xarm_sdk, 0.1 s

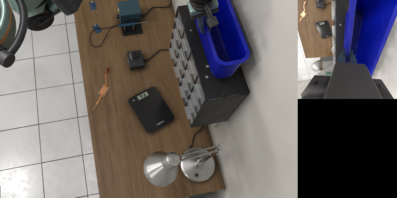R 544 262 1503, 19 19 -96, 68 68 27, 11. Camera 695 -364 2342, -18 35 -92, 83 55 4
arm.set_servo_cartesian([544.1, 261.5, 1502.8, 164.1, 0.1, 135.2])
arm.set_gripper_position(113)

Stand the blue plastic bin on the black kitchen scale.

arm.set_servo_cartesian([521.9, 238.5, 1504.5, 164.5, 0.0, 135.1])
arm.set_gripper_position(4)
